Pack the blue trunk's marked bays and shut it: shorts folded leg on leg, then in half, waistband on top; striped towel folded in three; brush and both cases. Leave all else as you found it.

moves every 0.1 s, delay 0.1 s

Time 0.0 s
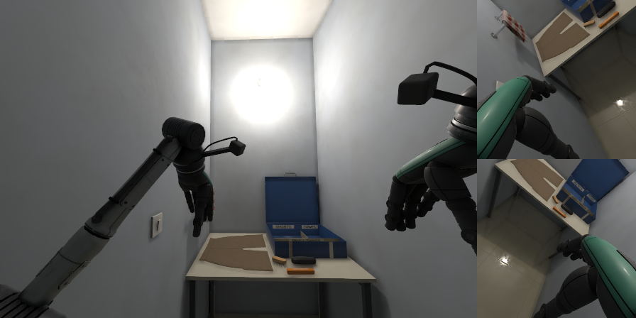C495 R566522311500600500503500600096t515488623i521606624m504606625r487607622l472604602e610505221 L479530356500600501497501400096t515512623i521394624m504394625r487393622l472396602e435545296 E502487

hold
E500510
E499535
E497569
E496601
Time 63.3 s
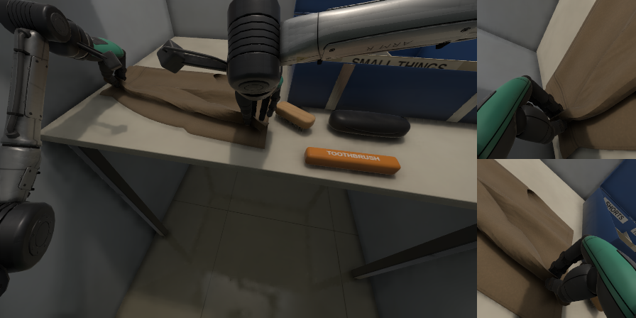C549 R506557331503599517518483597000t517536625i521553626m508550626r488547622l472549609e581499273 L415557373467590527469517406001t515464625i522449626m504448626r487452622l472451609e416563268 E500522

R500499500499500500500t503536482 L500500499499499501500
R500500500498500500500t501526488i499487494m497493495r499505500l499505501 L500500500497498502500t503472488i498514494m500505496r499496500l499495501
R500500500497500501500t499505497i500506500m496508499r499513501l498514501 L501500501497497502500t501494496i499494500m500491499r499487500l498485501
R500500501496499501500t498488500i499516500m497519500r500520500l499521500 L501500501497496502500t500512500i499483500m500485500r500479500l500478500
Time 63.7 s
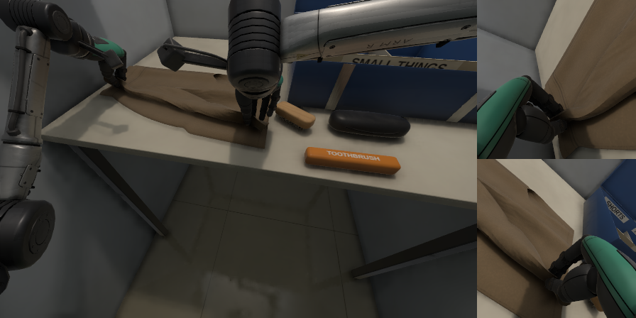C549 R506557331503599515518484597000t517536625i522553626m508551626r487548622l472550610e581499273 L415557373466591525470514406002t515464625i523448626m504448626r487451622l472450610e416562269 E500522

R500500501496499501500t498483500i499516500m498515499r500520500l501518500 L501501500496497502500t500517500i498481499m500482500r500484500
R500500501497499500500t499483501i499515499m499514500r501512499l501510499 L500500500496497502500t500518501i499483499m500487500r501492499
R500500501497500500500t500492500i500507499r501506499l502506499 L500500500497497502500t500507500i499493499m500494499r501494499l501495499
R500499501497500501500t500498500m500504500 L500500500497497502500t500501500i500499500m500499500
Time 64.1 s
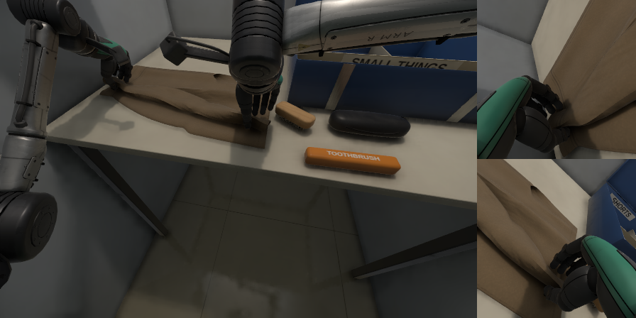C549 R506557331502599510517490598032t515523624i521570626m504569625r487571622l471571610e581499273 L415558373462591518474509404035t515478624i521429626m504428625r487431622l472428610e417559271 E500522

hold
Rt500501500l500501500 Ll500499500
R500500499i500499500
hold
hold
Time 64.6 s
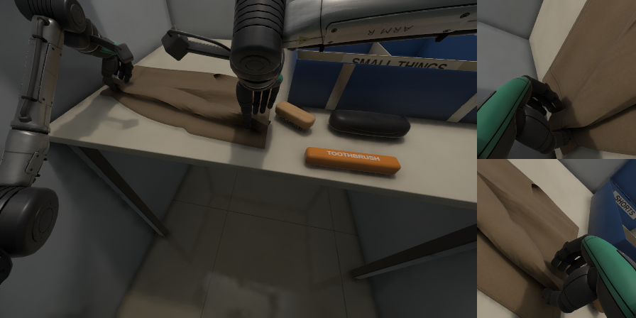C549 R506557331501600507518493598037t515521624i521573625m504573625r488573621l473575609e581500273 L415558373460590515477506403037t515480624i521427626m504427625r488427621l472425609e418558272 E500522

L500499499
R499499496 L500499496
R499499492 L499499492
R499499490 L499499490500499500500
R498500490 L499499490
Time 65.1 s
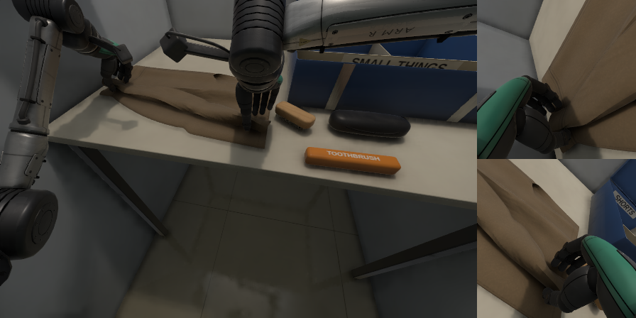C549 R506557330501600507518493598036t515521624i521572625m504573625r488573621l473575609e581500273 L415558372460590515477506403037t515480624i521427626m504427625r488427621l472425609e418559271 E500522

R498500489 L499500490
R498499489 L498500490
R499499490 L499500490
R498500490 L499499490500499500500
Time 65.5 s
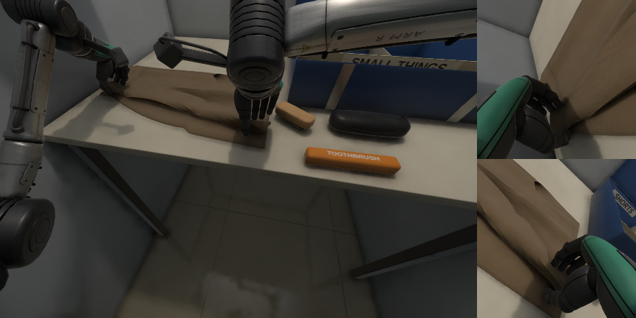C549 R505557325501600508518492598036t515521624i521572625m504573625r488573621l473575609e582499273 L415558368460590515478506403037t515479624i521427626m504427625r488427621l472425609e416562269 E500522

R498500490 L499500490
R498499490 L498500490
R499499490 L498499490
R499500489 L499499490
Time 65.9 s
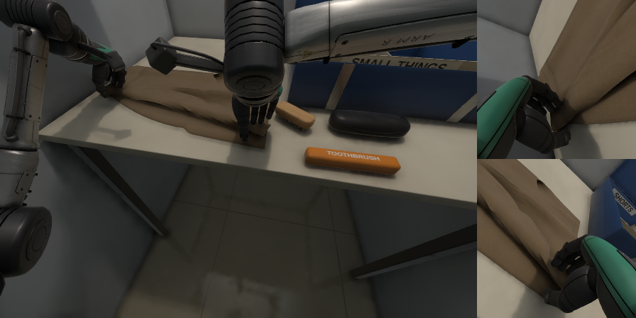C549 R504557322501600508518492598036t515521624i521572625m504573625r488573621l473575609e582498273 L414558364460590515479506403037t515479624i521427626m504427625r488427621l472425609e414564267 E500522

R498500490 L499499490500499500500
R498499490e499495498 L499499490
R498499490 L498500490
R498500489 L498500490
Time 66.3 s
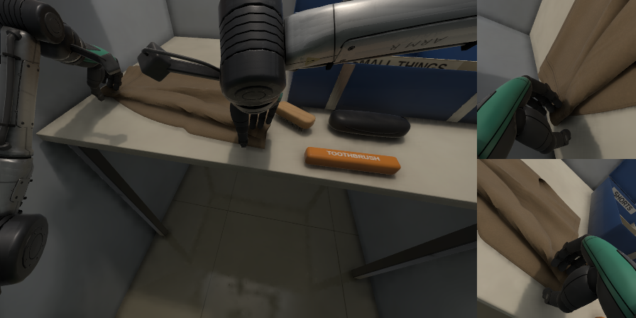C549 R503557317501600508518492598036t515521624i521572625m504573625r488573621l473575609e582497272 L414557360460590514479506402037t515479624i521427626m504427625r488427621l472425609e413566265 E500522

R498500489 L499499490
R498499491 L499500491500499500500
R499499494 L499499494
hold
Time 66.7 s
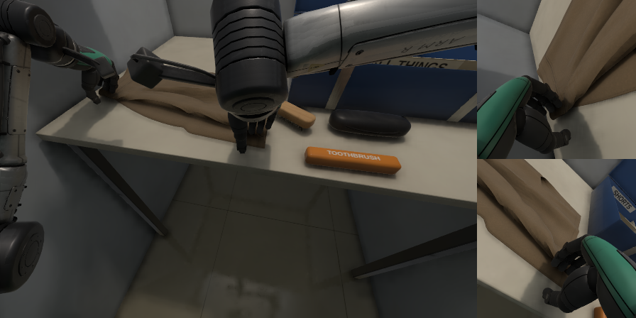C549 R503557313501600508518492598036t515521624i521572625m504573625r488573621l473575609e582496272 L413557356460590514480507402037t515479624i521427626m504427625r488427621l472425609e411568262 E500522

R500500500499500500500 L500500499
hold
hold
hold
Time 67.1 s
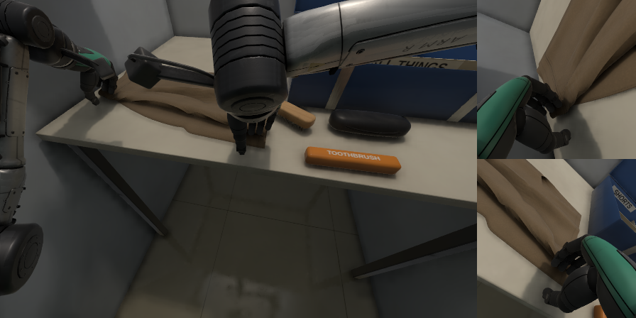C549 R503557313501600507518493598036t515521624i521572625m504573625r488573621l473575609e582496272 L413557355460590514480507402037t515479624i521427626m504427625r488427621l472425609e411568262 E500522

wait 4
R501491496 L500492494t500505500i500495500m500495500r500495500l500495500
R503483493 L501485489500500499500t500510500i500490500m500490500r500489500l501492500
R504478492 L501481486m500491500r500491500
R505479493 L502482487500500498500l500496500
